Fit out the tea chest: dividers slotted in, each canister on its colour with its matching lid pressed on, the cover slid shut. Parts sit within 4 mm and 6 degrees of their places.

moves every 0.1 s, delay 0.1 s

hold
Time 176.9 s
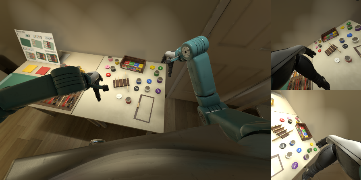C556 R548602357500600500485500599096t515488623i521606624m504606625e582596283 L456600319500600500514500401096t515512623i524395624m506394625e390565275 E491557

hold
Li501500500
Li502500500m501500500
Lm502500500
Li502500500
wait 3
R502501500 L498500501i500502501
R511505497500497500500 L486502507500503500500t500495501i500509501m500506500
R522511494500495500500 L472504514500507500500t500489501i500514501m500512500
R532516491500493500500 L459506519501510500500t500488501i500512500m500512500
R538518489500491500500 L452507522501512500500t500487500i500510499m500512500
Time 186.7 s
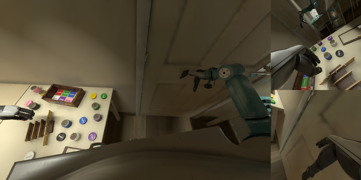C556 R586622342500600500457500590096t515488623i521606624m504606625e613588253 L357628291506600501404506471013t515467624i523440625m506439626e370561234 E491557

R500520500e506515500 L501520500e500524499
R500520500e507514501 L500520500e500524499
R500518500e508513501 L500518500e500525499
R500514500e509511501 L500514500e500524497
Re509504501 L500507500e500518497
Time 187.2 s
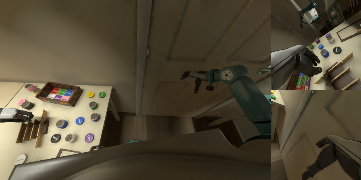C556 R586621339500600500457500590096t515488623i521606624m504606625e617584250 L357626288506600501404506471013t515467624i523440625m506439626e371563230 E491557

hold
hold
hold
hold
hold
L500510501
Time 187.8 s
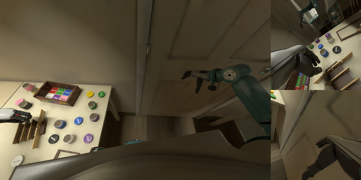C556 R586619338500600500457500590096t515488623i521606624m504606625e619583250 L357625287506600501404506471013t515467624i523440625m506439626e371563229 E491557

L500519502
L500524504
L499522503
L500513502
L500505501
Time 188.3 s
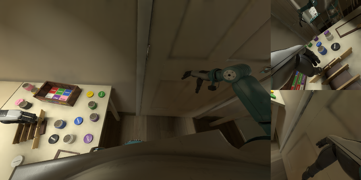C556 R586619338500600500457500590096t515488623i521606624m504606625e619583250 L357634288506600501404506471013t515467624i523440625m506439626e374569234 E491557

hold
hold
hold
L501512499
L502523499500501500500
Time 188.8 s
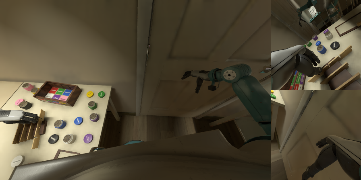C556 R586619338500600500457500590096t515488623i521606624m504606625e619583250 L357636289506600501404506471013t515467624i523440625m506439626e374569235 E491557

L502527500
L500522500
L500514500
hold
hold
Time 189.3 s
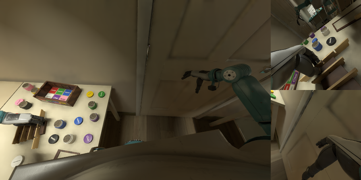C556 R586619338500600500457500590096t515488623i521606624m504606625e619583250 L358646288506600501404506472013t515467624i523440625m506439626e377573241 E491557

hold
Lt500497500i500502500m500504499
Lt500495500i500505500m500506499
Lm500505500
Lt500496500i500505500m500504500
Lt500496500i500505500m500504500
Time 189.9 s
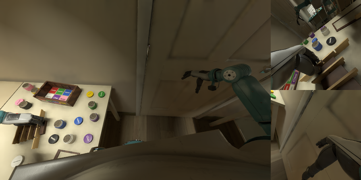C556 R586619338500600500457500590096t515488623i521606624m504606625e619583250 L358646288506600501404506472004t515463624i523444625m506444625e377573241 E491557

Lt500496500i500505500m500505500
Lt500497499i500501499m500501499
Lt501492497i499502498m500502498
Lt502487494i499504497m500504496
L500500500t501488495i499505498
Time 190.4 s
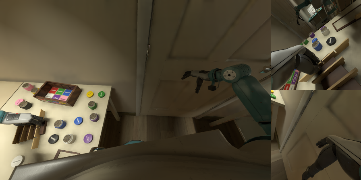C556 R586619338500600500457500590096t515488623i521606624m504606625e619583250 L358646288506600501404506472000t515461624i524446625m506446625e377573241 E491557

L500497500t501489496i499507498m499506497
L500486500m499506498
L500473501501499500500
L500461507501495500500
L501455515500491500500
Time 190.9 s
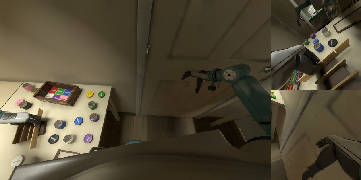C556 R586619338500600500457500590096t515488623i521606624m504606625e619583250 L358638289505600502404506471000t515461624i524447625m506446625e374570234 E491557

L502463523500487499500
L502476529500483499500
L502487532500481499500
L502493532500481500500
L503497532501481500500
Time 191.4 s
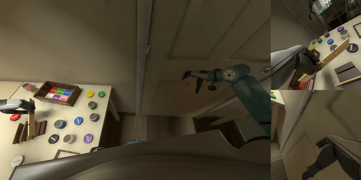C556 R586619338500600500457500590096t515488623i521606624m504606625e619583250 L359624302505600503416506446000t515461624i524447625m506447625e373567234 E491557

L503499532501481500500e502502507
L502500532501481500500
L502501532500481500500
L502501532500481500500
L502500532501481500500
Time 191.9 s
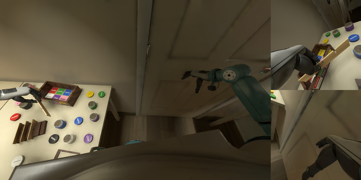C556 R586620338500600500457500590096t515488623i521606624m504606625e619583250 L360624319504600504439506421000t515461624i524447625m506447625e375569240 E491557

L503500532501481500500
L503500532500481500500
L502499532500482501500
L502502530500482501500
L502510523501486500500
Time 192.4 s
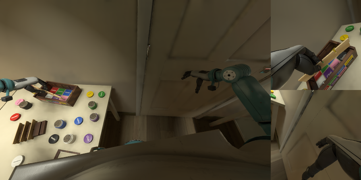C556 R586620338500600500457500590096t515488623i521606624m504606625e619583250 L361624336502600505469506405000t515461624i524447625m506447625e378572247 E491557

L501518515501491500500
L501514507
L500506502
hold
L500500499
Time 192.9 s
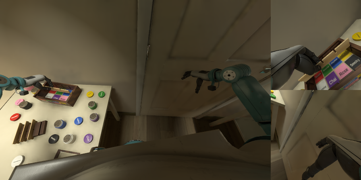C556 R586620338500600500457500590096t515488623i521606624m504606625e619583250 L362629342501600506480506402000t515461624i524447625m506447625e381574251 E491557

hold
hold
hold
L499502499501499499500
L498504499501497498500
L498506499
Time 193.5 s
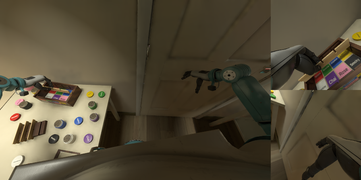C556 R586620338500600500457500590096t515488623i521606624m504606625e619583250 L362630341503600507481507402000t515461624i524447625m506447625e381574250 E491557

L500505500
L500504500
hold
L500500500
hold
hold
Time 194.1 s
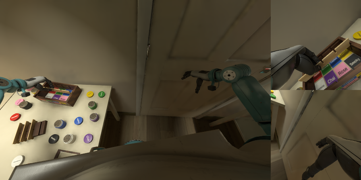C556 R586620338500600500457500590096t515488623i521606624m504606625e619583250 L361631341503600507482508402000t515461624i524447625m506447625e381575250 E491557

L501501500
L501503500501501500500
L501505501
L500506500
L500508500
L500509500t502488496i498507497
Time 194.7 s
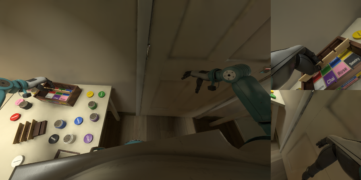C556 R586620338500600500457500590096t515488623i521606624m504606625e619583250 L362633341503600508481509402000t515461624i524447625m506447625e382576251 E491557

L500506500
hold
hold
hold
L500492500
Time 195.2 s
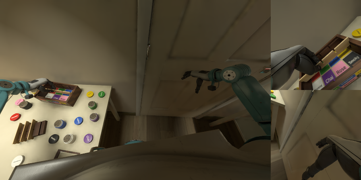C556 R586620338500600500457500590096t515488623i521606624m504606625e619583250 L362635341503600508481509402000t515461624i524447625m506447625e383576251 E491557

L500484500500500502500
L500486500
hold
L500501500
L500502500
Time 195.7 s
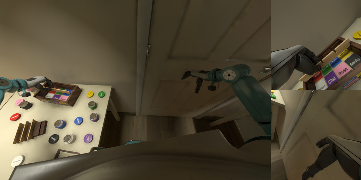C556 R586620338500600500457500590096t515488623i521606624m504606625e619583250 L362631341501600508481508402000t515461624i524447625m506447625e381575249 E491557

hold
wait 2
L499501500499499499500
L499503500
L500505500
L501506500
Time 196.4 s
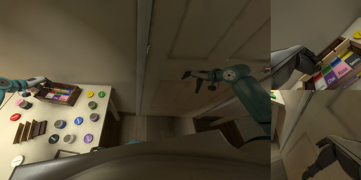C556 R586620338500600500457500590096t515488623i521606624m504606625e619583250 L361632341502600507482507402000t515461624i524447625m506447625e382575250 E491557

L500508500
L500509500
L500506500
hold
hold
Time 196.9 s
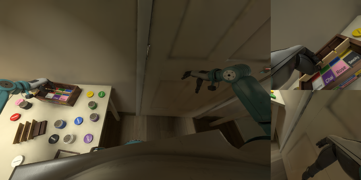C556 R586620338500600500457500590096t515488623i521606624m504606625e619583250 L362636341502600507482508402000t515461624i524447625m506447625e383576251 E491557

L500501501496499501500
L500501502492499502500
L500501503490500502500
L501502502491500502500
L500503501493500501500
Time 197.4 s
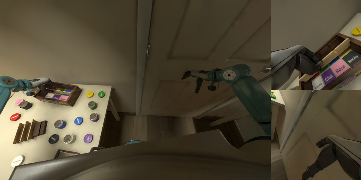C556 R586620338500600500457500590096t515488623i521606624m504606625e619583250 L362636341500600497483497402000t515461624i524447625m506447625e384574257 E491557

L500503501
L500503501
L500502501
L500501502500499501500
hold
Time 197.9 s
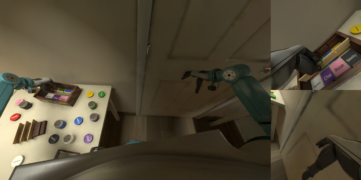C556 R586620338500600500457500590096t515488623i521606624m504606625e619583250 L362638342499600492483492402000t515461624i524447625m506447625e386573260 E491557

L500501501503500499500
L500501499507500498500
L500502497509500498500
L500503497509501499500
hold
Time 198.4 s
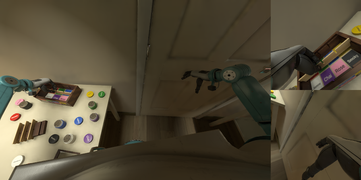C556 R586620338500600500457500590096t515488623i521606624m504606625e619583250 L362638342501600501483501401000t515462624i524448625m506447625e384576254 E491557

hold
hold
L500502500501500501500
L500505500501500502500
L500506499500500502500
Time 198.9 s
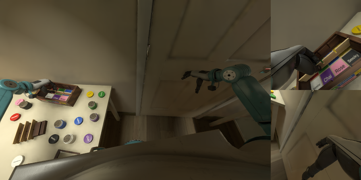C556 R586620338500600500457500590096t515488623i521606624m504606625e619583250 L362639342500600505483505402000t515462624i524448625m506447625e385577253 E491557

L501505499500500502500
L501503500
L501502500500500499500
L500503500500500498500
L500504500500500497500
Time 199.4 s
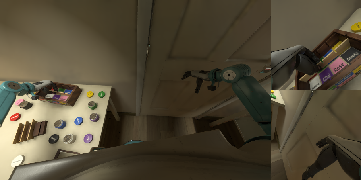C556 R586620338500600500457500590096t515488623i521606624m504606625e619583250 L362641341499600505483505402000t515462624i524448625m506447625e385578253 E491557

L500503500
hold
hold
L500501500
L499502500
L499503501499499501500
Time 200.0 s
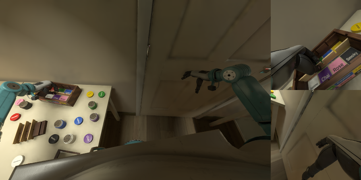C556 R586620338500600500457500590096t515488623i521606624m504606625e619583250 L362642341501600505483505402000t515462624i524448625m506447625e386578254 E491557

L500504501
L500503500500500500500
hold
L500500500
hold
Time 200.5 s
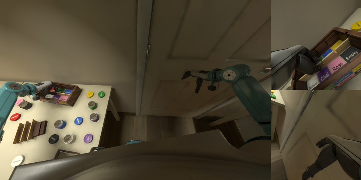C556 R586620338500600500457500590096t515488623i521606624m504606625e619583250 L362644341500600504483504402000t515462624i524448625m506447625e386578255 E491557

hold
L500500499502500500500
L500500499504500499500
L500500498505500499500
L500500499505500499500
L500502499
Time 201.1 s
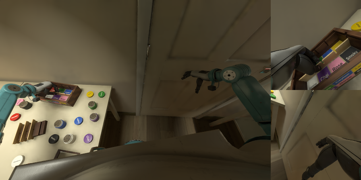C556 R586620338500600500457500590096t515488623i521606624m504606625e619583250 L362644341501599510483510402000t515462624i524448625m506447625e386580252 E491557

L500504499
L500504500
hold
hold
hold
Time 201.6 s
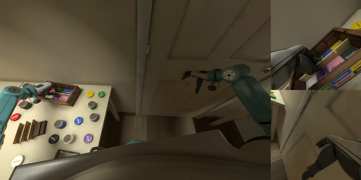C556 R586620338500600500457500590096t515488623i521606624m504606625e619583250 L362645341502599511483512402000t515461624i524447625m506447625e387580253 E491557

hold
Ri501500500m501500500
Ri502500500m502500500
hold
Ri502500500
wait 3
Rt500502501i500494501m500497500 Lt502490497i498504498m500504498
Rt500508501i500489501m500492500 Lt501497499i499501499m500501499
Rt500512501i500486501m500488500 Lt500501500i500499500m500499500
Rt500513501i500488500m500488500 Lt500502500i501499500m500499500
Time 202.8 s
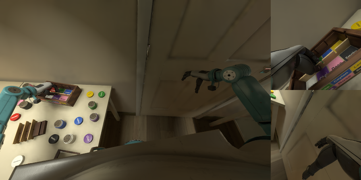C556 R586620338500600500457500590088t515493624i524594626m506599625e619583250 L362645341502599511483511402001t515462624i523446625m506446625e387580253 E491557

Ri500489500m500488500 L500500500t500502500i501498500m500498500
Rt500505499i500489500m500488500 Lt500502500i500498500m500498500
Rt500503498i500489500m501488500 Lt500504500i500496500m500496500
Rt500507499i500489500m501488500 Lt500503500i500496500m500495500
Rt500511500i500488500m500488500 Li500496500
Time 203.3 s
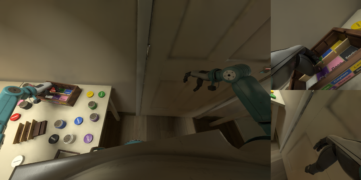C556 R586620338500600500457500590058t515506624i524577626m507580625e619583250 L362645341502599511483512402010t515466624i524442625m506442625e387580253 E491557

Rt500511500i500487500m500488500
Rt500511500i500487500m500488500
Rt500511500i500494500m500488500
Rt500511500i500495500m500495500
Rt500511500m500495500
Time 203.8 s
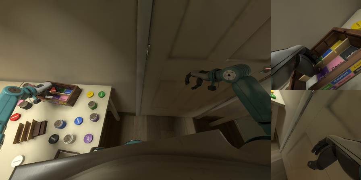C556 R586620338500600500457500590025t515523625i524563626m507563626e619583250 L362645341502599511483511402012t515467624i524440625m506439625e387580253 E491557

Rt500503500m500498500
Rt501509498i499494498m500493498
Rt500502500i500500499m500499500
Rt500503499i500499499m500499499
R497500500t500510497i499497499m499496498 L500497500
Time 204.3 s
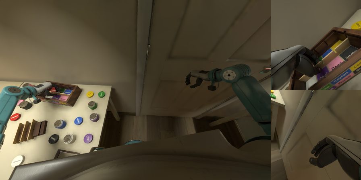C556 R586620338500600500457500590014t516531624i524559625m507559625e619583250 L362645341502599511483511402012t515467624i524440625m506439625e387580253 E491557

R483502499501502500500t499501500i500502500m500501500 L500486500
R467504499501504500500t500503500i500501500m500499500 L500473500e487491487
R454505499501505501500t501507498i500498499m500498499 L500459498e481485482
R447505499502505501500t501514495i499493498m500494497 L501451494e479481479
R444506499502505501500t500497501i500502501m500503501 L502451484500503500500
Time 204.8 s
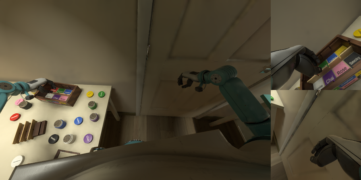C556 R569621338499600502463498593000t516541621i523556623m506555623e611590253 L362629340501599511483511402012t515467624i524440625m506439625e380574245 E491557

R444506498502505501500i501505502 L505458472499505500500
R444506498502506501500t499490504 L507472459498507499500
R446505498502506500500 L509484452497508499500
R457504499502504500500 L508494456498507500500
R468503499502503500500 L507498463498506500500e489468469
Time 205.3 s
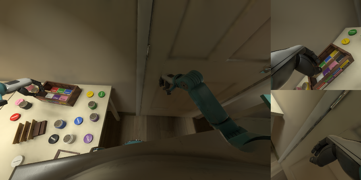C556 R542624338499600505472495596013t515533624i524561625m506560625e592602259 L365616321501600509473509404012t515467624i524440625m506439625e370561225 E491557

R475503499501502501500 L506500466498506500500e490462476
R482502500 L506500469498506500500e494468479
R492501500500501500500 L506501473498505499500e500488480
L506501475498504499500e505508479
L505501474498504500500e509518475
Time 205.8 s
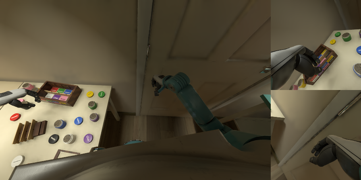C556 R534625338499600506475494597013t515533625i524561625m506560625e586604260 L368616305502600506464506407012t515467624i524440625m506439625e368552213 E491557

L505500469498505501500
L507500459498507501500
L509500450497508501500
L510500445497509501500
L509503451497508501500e521509465
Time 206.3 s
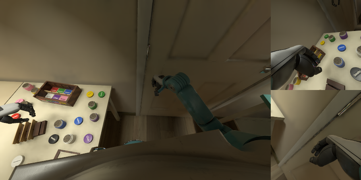C556 R534625338498600506475494597013t515533625i524561625m506560625e586604260 L372616283500600502453502412012t515467624i524440625m506439625e377562194 E491557

L507510464498506500500e515503476
L505513479498504500500e509502487
L502509491
hold
hold
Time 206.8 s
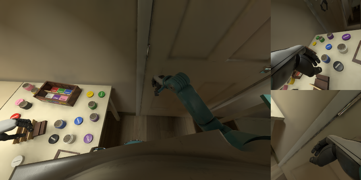C556 R534625338499600506475494597013t515533625i524561625m506560625e586604260 L374619272500600500447500415012t515467624i524440625m506439625e382564187 E491557

hold
B500500501
B500500505
B500500512
B500500519
B500500526
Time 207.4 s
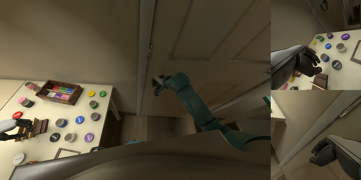C556 R534625338499600506475494597013t515533625i524561625m506560625e586604260 L374619272500600500447500415012t515467624i524440625m506439625e382564187 E491557

B500500532
B500500538
B500501544
B500501550
R500500500 L500500500 B501500555
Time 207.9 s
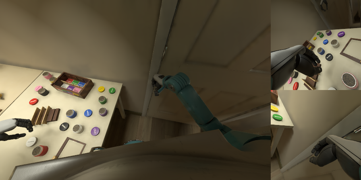C556 R534625338499600506475494597013t515533625i524561625m506560625e586604260 L374619272500600500447500415012t515467624i524440625m506439625e382564187 E491557

B501500560
B500500564
B500500568
B500501572
B501501576
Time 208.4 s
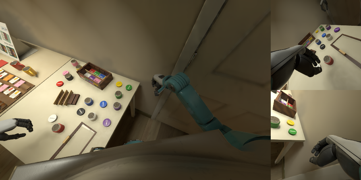C556 R534625338499600506475494597013t515533625i524561625m506560625e586604260 L374619272500600500447500415012t515467624i524440625m506439625e382564187 E491557

B501500579
B501500581
B500501582
B500501583
B500500584
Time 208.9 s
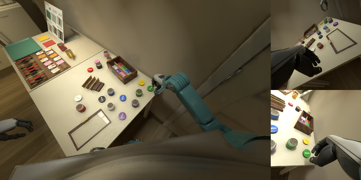C556 R534625338499600506475494597013t515533625i524561625m506560625e586604260 L374619272500600500447500415012t515467624i524440625m506439625e382564187 E491557

B501500585
B501500584
B501501583
B500501581
B500501580
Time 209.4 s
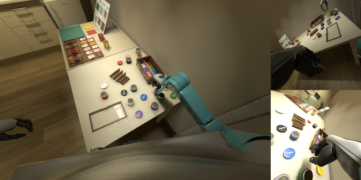C556 R534625338499600506475494597013t515533625i524561625m506560625e586604260 L374619272500600500447500415012t515467624i524440625m506439625e382564187 E491557

B500500577
B501500574
B501500570
B500500566
B500501562
